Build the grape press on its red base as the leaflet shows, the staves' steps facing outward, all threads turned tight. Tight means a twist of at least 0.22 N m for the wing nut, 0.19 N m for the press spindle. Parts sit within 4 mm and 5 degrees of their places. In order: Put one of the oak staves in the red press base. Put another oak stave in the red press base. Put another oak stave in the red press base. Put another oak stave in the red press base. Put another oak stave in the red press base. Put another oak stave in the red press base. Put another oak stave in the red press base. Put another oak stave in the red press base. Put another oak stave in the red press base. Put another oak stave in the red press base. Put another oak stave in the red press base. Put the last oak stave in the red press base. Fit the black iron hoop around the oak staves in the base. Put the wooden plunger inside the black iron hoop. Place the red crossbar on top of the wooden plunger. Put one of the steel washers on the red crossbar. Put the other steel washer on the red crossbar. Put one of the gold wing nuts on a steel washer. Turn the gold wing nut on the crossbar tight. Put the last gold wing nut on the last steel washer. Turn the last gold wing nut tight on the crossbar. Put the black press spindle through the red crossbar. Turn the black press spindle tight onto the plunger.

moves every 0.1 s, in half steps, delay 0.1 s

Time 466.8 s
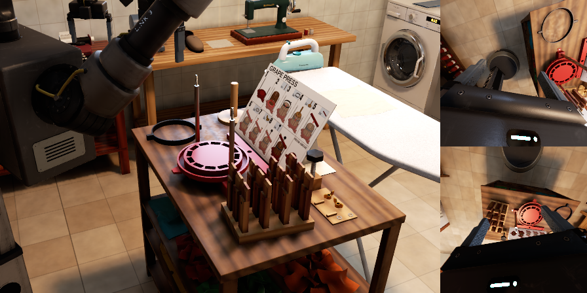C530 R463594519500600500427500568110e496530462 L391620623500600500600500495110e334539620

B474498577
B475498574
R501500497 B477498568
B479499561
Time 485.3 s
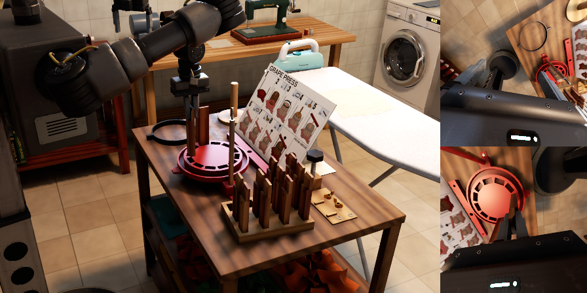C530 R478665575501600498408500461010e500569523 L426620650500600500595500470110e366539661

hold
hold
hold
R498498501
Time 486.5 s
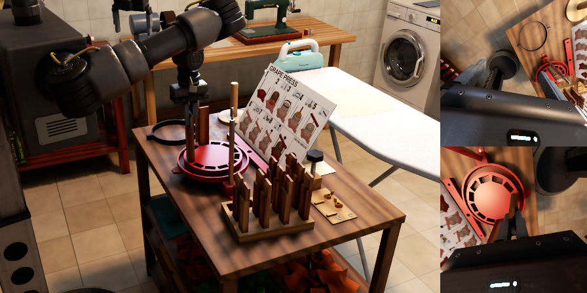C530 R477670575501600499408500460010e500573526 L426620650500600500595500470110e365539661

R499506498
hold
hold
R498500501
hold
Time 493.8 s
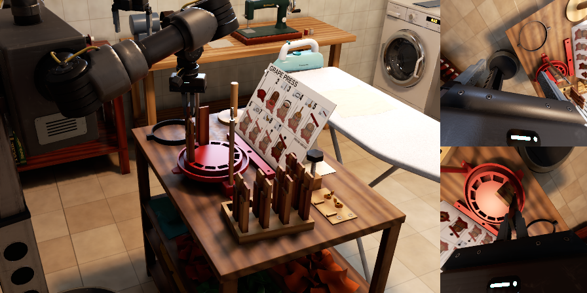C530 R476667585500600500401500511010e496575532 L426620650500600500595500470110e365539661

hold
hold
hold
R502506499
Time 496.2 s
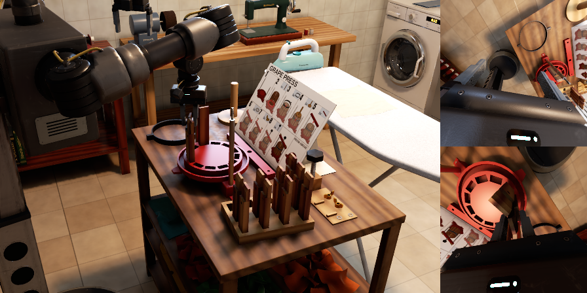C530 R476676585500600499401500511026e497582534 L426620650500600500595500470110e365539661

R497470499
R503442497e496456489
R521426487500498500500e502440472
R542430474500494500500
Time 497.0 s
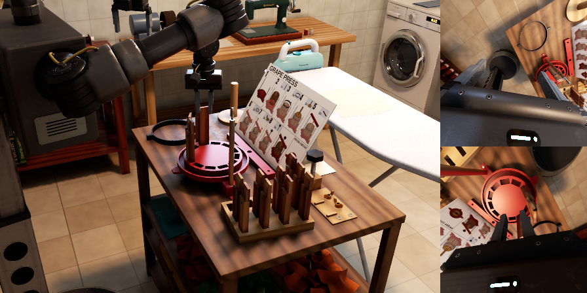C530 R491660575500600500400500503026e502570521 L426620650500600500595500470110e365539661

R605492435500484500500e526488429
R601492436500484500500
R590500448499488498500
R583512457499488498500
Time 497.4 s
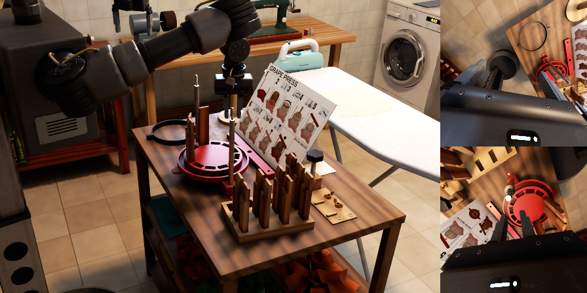C530 R513659562500600500400500492026e507568506 L426620650500600500595500470110e365539661

R583522459500488500500
R588526455500488500500
R594528447499486498500
R598528439499484498500
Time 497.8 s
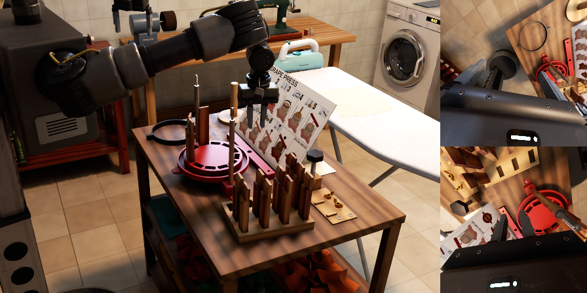C530 R530663554499600500401499484026e510571500 L426620650500600500595500470110e365539661

R599528435500486500500
R598530437500486500500
R577536450499488498500e512546492
R550542467499492498500e511550494
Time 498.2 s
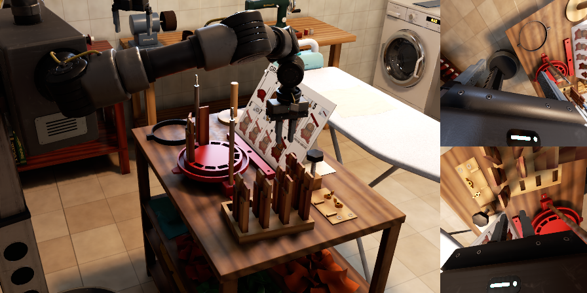C530 R550669541499600500404499473026e513577496 L426620650500600500595500470110e365539661

R522530484
hold
hold
R498498501
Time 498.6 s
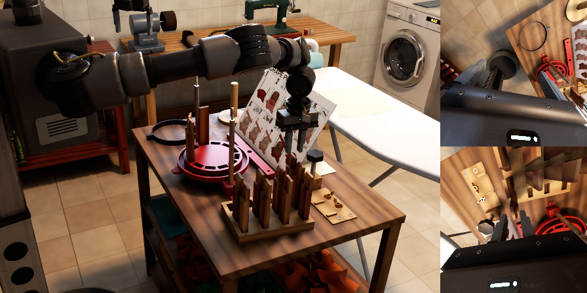C530 R554674538500600500404500471026e514584496 L427620650500600500595500470110e365539661

hold
R502514499
R500536500
R498556501
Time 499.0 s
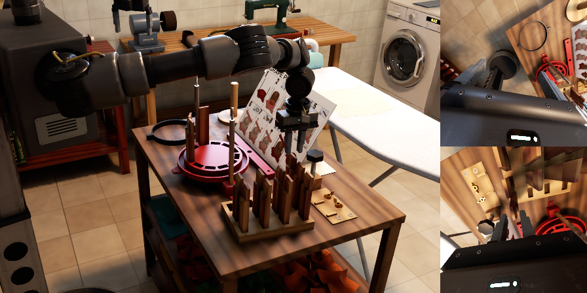C530 R554675538500600500404500471026e514584496 L426620650500600500595500470110e365539661

R498560501
R500546500500500500474
R500522500
R500506500
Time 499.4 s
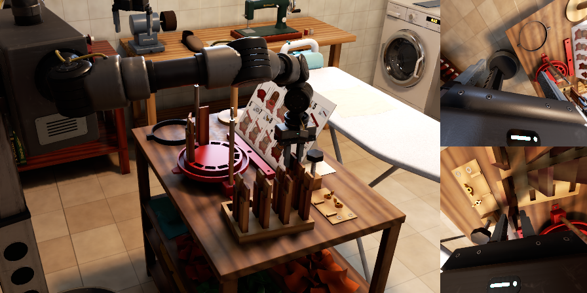C530 R554686538500600500404500471024e515591497 L426620650500600500595500470110e365539661

hold
hold
hold
R500484500
R500454500
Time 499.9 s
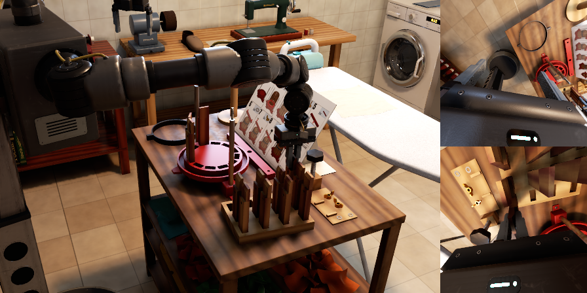C530 R554686538500600500404500471010e515592497 L426620650500600500595500470110e365539661

R498426501
R493410504
R485408511500504500500
R473406521500508500500
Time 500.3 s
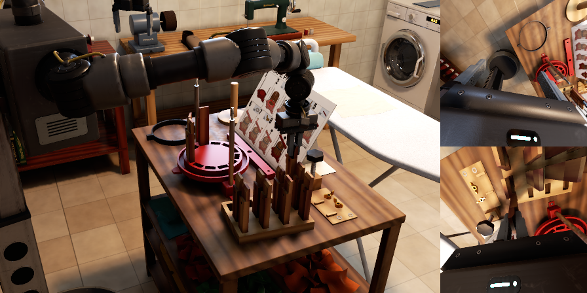C530 R554674538500600500404500471010e514584495 L426620650500600500595500470110e365539661

R458408534500512500500
R442412548500516500500e478432517
R428418559500520500500e471426528
R422420565498524501500e465428536
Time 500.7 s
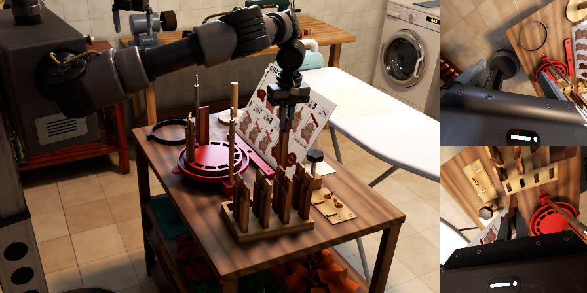C530 R546655545501600500402501479010e511572496 L427620650500600500595500470110e365539661

R421422567501524502500e460430540
R421424567501524502500e459436543
R418430566501524502500e453438544
R413436570500524500500e454448546
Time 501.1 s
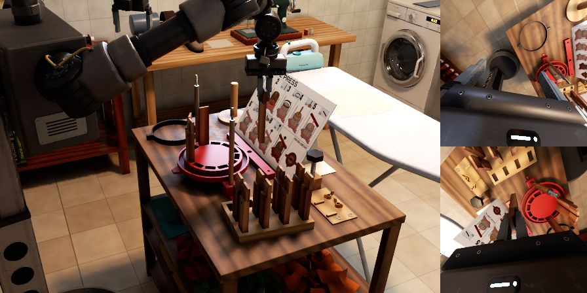C530 R530639558500600500400500495010e503557503 L426620650500600500595500470110e366539661

R407450572500524500500e451454549
R402466573500524500500e456468552
R397482573501524502500e463484554
R395494573501524502500e459488557
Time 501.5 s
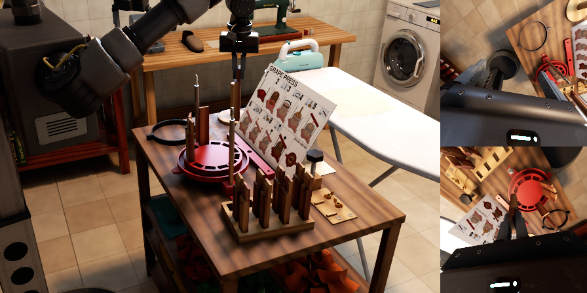C530 R512629572501600499401501512010e494548513 L426620650500600500595500470110e366539661

R397504571501522502500e456492560
R395508571500522500500e457502562
R396516569500524500500e461514567
R400528568500526500500e465526568
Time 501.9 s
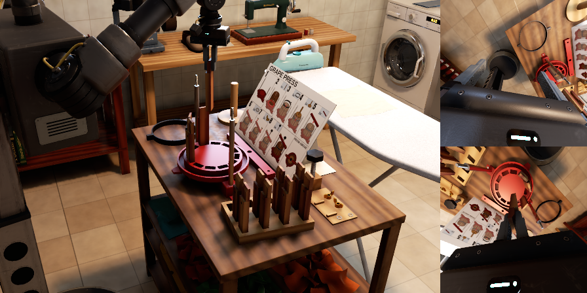C530 R490629587500600499404500528010e485547526 L426620650500600500595500470110e366539661

R416554558503528501500e476542564
R438586543503528501500
R462610527501526502500
R485622511500524500500
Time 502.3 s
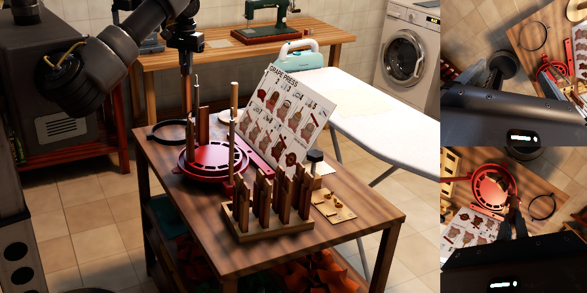C530 R473639599500600499411500546010e480555539 L426620650500600500595500470110e365539661

R512608492500520500500
R544576467502514499500
R554548460502508499500
R540540468
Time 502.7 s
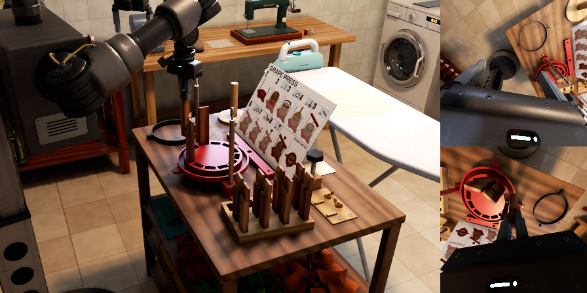C530 R474660599500600499419500558010e486570542 L426620650500600500595500470110e365539661

R518532484
R503516497
hold
hold
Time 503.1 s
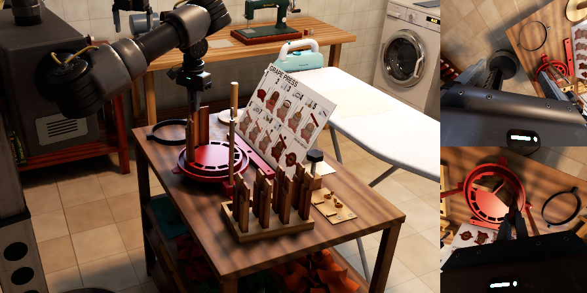C530 R480667594500600500420500560010e491574539 L427620650500600500595500470110e365539661

hold
hold
hold
R502498499
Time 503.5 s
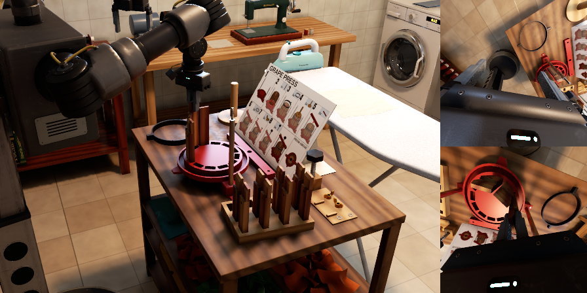C530 R480667594500600500420500560010e491574539 L426620650500600500595500470110e365539661

hold
hold
hold
hold
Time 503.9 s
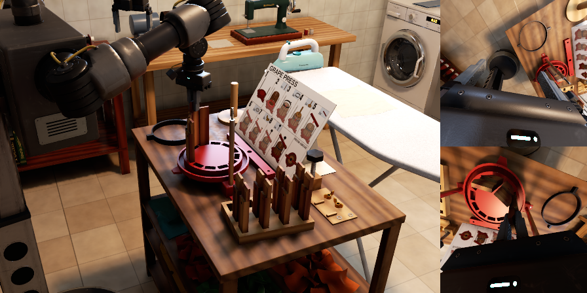C530 R480667594500600500420500560010e491574538 L426620650500600500595500470110e365539661

R500506500
R498512501
R498516501
R500514500
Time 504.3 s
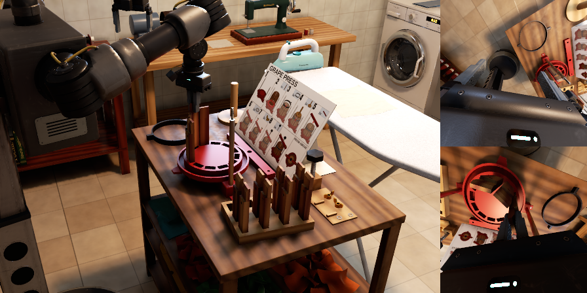C530 R480668594500600500420500560010e491575539 L426620650500600500595500470110e365539661

R499512498
R499512498
hold
hold
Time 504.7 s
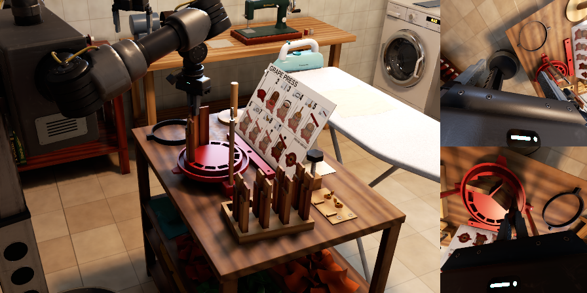C530 R480671594500600500420500560010e491577539 L426620650500600500595500470110e365539661

hold
R500508500
R500518500
R500524500
R500520500
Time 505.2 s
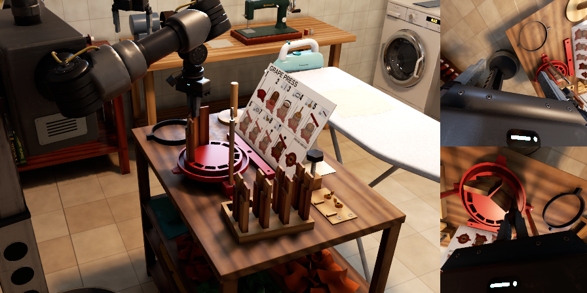C530 R480673594500600500420500560010e492579540 L426620650500600500595500470110e365539661

R499514498
R499504498500500500516
hold
hold
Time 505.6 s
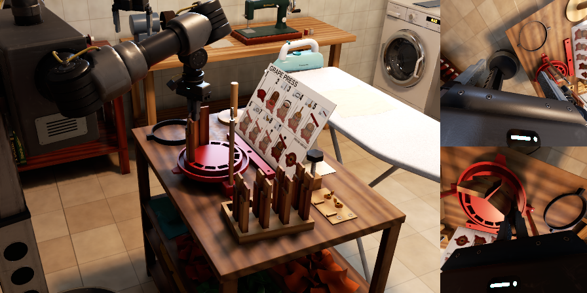C530 R480676594500600500420500560010e492581540 L426620650500600500595500470110e365539661

hold
R500496500
R500468500
R501440497500496500500
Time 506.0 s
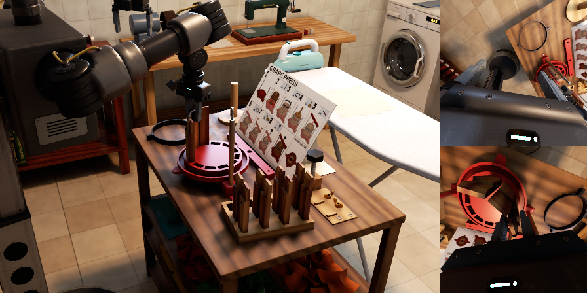C530 R480676594500600499420500560026e492581540 L426620650500600500595500470110e365539661

R507428481500474500500e502440474
R515440462500446500500e510438459
R523466442500420500500e519448448
R529492432498406501500e526464443
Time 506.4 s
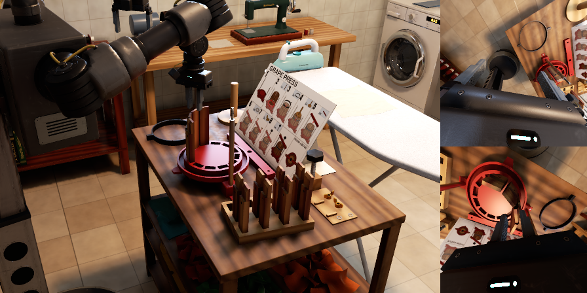C530 R481664591500600500410500544026e493570535 L426620650500600500595500470110e365539661

R531506427498398501500e528474443
R531508427498396501500e525474441
R529508428500396500500e522476443
R529508428500398500500e521480441
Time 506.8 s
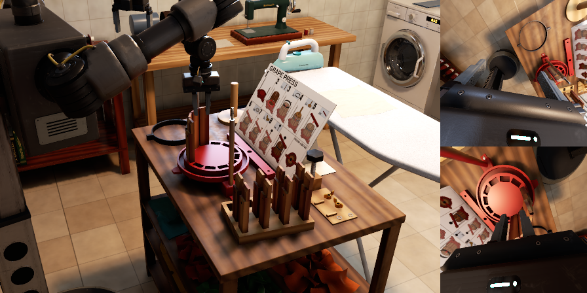C530 R487663577500600500403500476026e498564523 L427620650500600500595500470110e365539661

R529508426498396501500e521482441
R531508427498396501500e521488441
R531506427498396501500e529502432
R529508428500396500500e533516425
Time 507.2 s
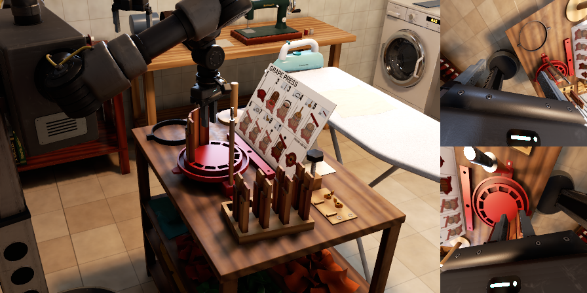C530 R493665562500600500443500418026e502560511 L426620650500600500595500470110e365539661

R529508426500396500500e530518423
R529508426500394500500e524514425
R531506425498394501500e522518424
R529508428498394501500e519522422
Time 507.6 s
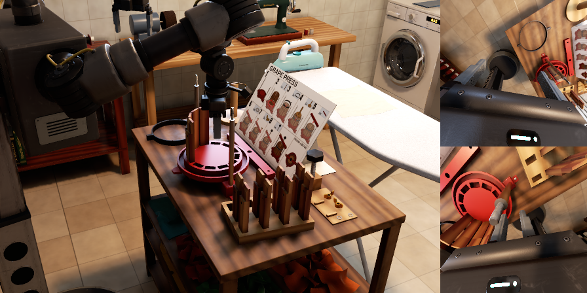C530 R499666547500600500512500401026e508563496 L426620650500600500595500470110e365539661

R529508428498396501500e518528419
R529508428500396500500
R529508428500396500500e510526419
R529508426500396500500e504524419
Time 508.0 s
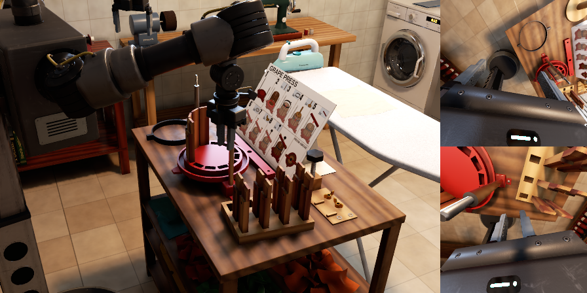C530 R505668533500600500575500434026e511568479 L426620650500600500595500470110e365539661

R529508428498396501500
R530508430500398500500e495518430
R523518442500416500500e499532437
R518530457500438500500e501534458
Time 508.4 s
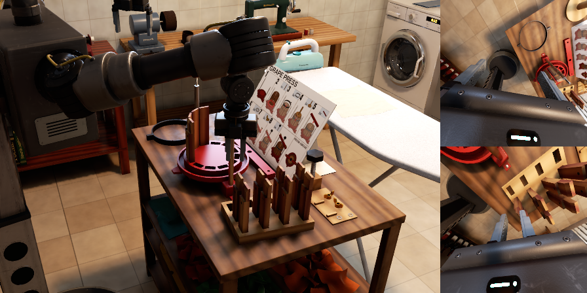C530 R511670518500600500600500501026e512572464 L426620650500600500595500470110e365539661

R510524478497466499500e503524484
R504510492e502508493
hold
hold
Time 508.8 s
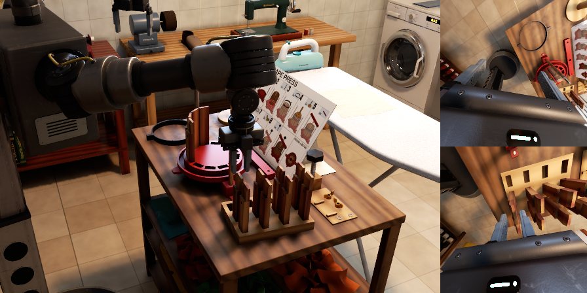C530 R514674512500600500596500529026e512577458 L427620650500600500595500470110e365539661

hold
R500500500
R500504500
R501524502
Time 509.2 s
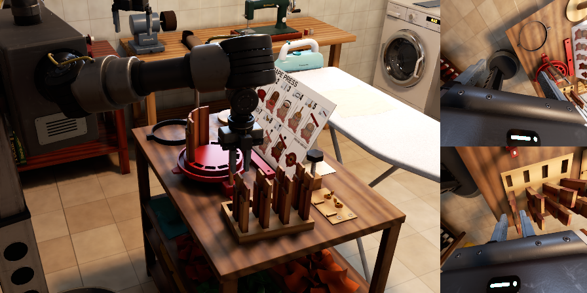C530 R513674512500600499596500529026e512577458 L426620650500600500595500470110e365539661

R500546500
R498560501
R500556500503500501474e508550499
R500536500e505540496
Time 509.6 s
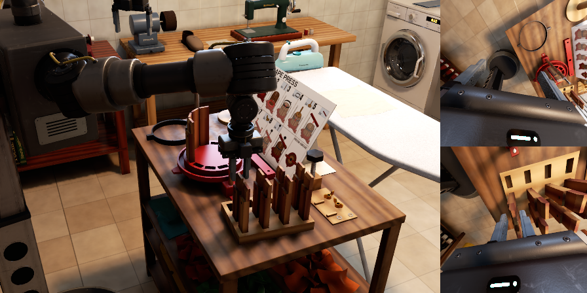C530 R513681512500600499596500529026e513582460 L426620650500600500595500470110e365539661

Re501520496
hold
R499498498499500498500
hold
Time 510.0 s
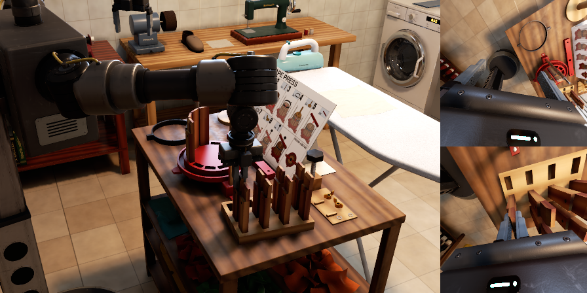C530 R513686512499600500596501529010e514587459 L426620650500600500595500470110e365539661

R500496500
R500470500
R499438503
R496414508500504500500
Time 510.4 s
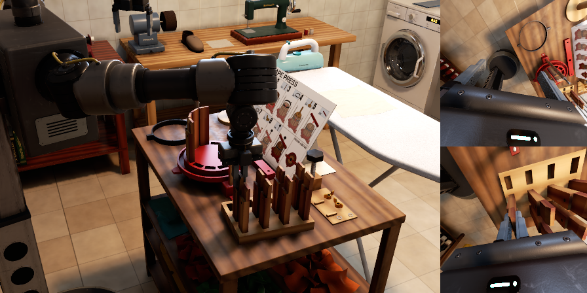C530 R513684512500600500596500529010e514586459 L427620650500600500595500470110e365539661

R491406518500512500500
R478414543500528500500
R466428572500548500500
R456452598498564501500e504458597
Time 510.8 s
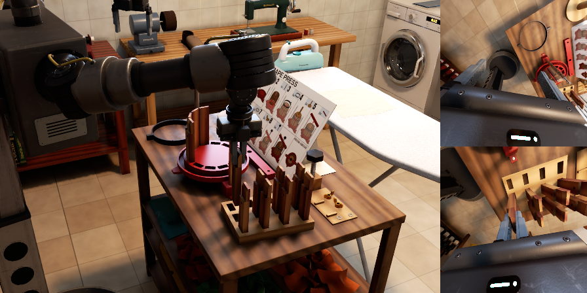C530 R511666516500600500598500520010e512576459 L426620650500600500595500470110e365539661

R450474613498574501500e499458620
R452488625500580500500e491462631
R459492629502584499500e485480631
R472496629502584499500e483500625
